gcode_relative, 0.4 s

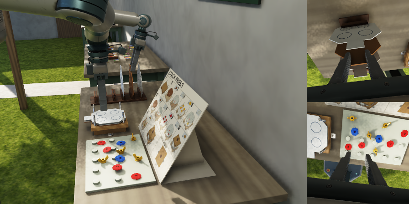R 468 -143 192, 0 0 -100, 0 -100 0, 40. L 653 396 177, -29 0 -96, 0 -100 0, 39. Base. Camera 451 -1146 596, 19 91 -37, 98 -21 -2

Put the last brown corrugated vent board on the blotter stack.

T2 G91 G1 X0.3 Y-0.6 Z1.8 A0.0 B0.0 C0.0 S32.4
